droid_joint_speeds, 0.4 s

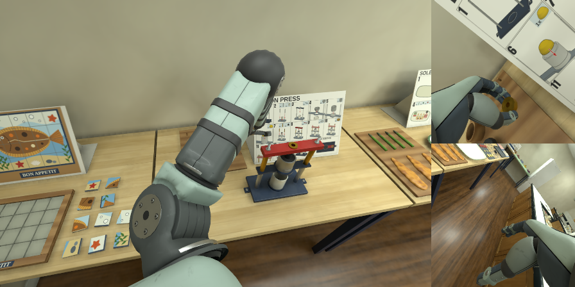R joints 167 21 31 130 52 -9 19, 444 -220 1182, 0 0 -100, 91 -42 0, 81, tips 13 -8 103, 20 86 105, 5 88 106, -9 34 55. L joints 126 24 -26 99 16 5 39, 430 559 957, 0 0 -100, -29 -96 0, 22, tips 13 -21 104, 20 -57 106, 5 -56 105, -9 -36 47. Torso joints 819. Base. Head 65 46. Camera 88 74 1553, 29 63 -72, 91 -42 0

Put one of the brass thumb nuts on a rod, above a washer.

[0.00, 0.00, 0.00, 0.00, 0.00, 0.00, 0.00, 0.00, 0.000, 0.000, 0.000, 0.000, 0.000, 0.000, 0.000, 0.000, 0.000, 0.000, 0.000, 0.000, 0.56, -0.41, 0.05, 0.37, 0.15, -0.31, 0.05, 0.91, 0.000, 0.000, 0.000, 0.002, 0.002, -0.002, 0.000, 0.004, -0.001, 0.000, 0.000, 0.000, 0.000, 0.000, 0.000, 0.000, 0.00, 0.00]
